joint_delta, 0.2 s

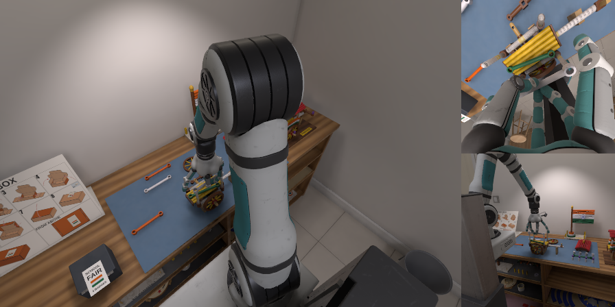R joints 18 12 131 1 37 160, 429 -118 195, 1 1 -100, -100 -3 -1, 8, tips 0 -12 147, 89 -28 145, 7 10 146, -7 10 147, -89 -29 145. Torso joints 742. Base. Camera 2 135 887, 51 -43 -74, -65 -76 0

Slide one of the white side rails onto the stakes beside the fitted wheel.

R500509502500489500492t500508495i501500500m497494496r504493496l499500500
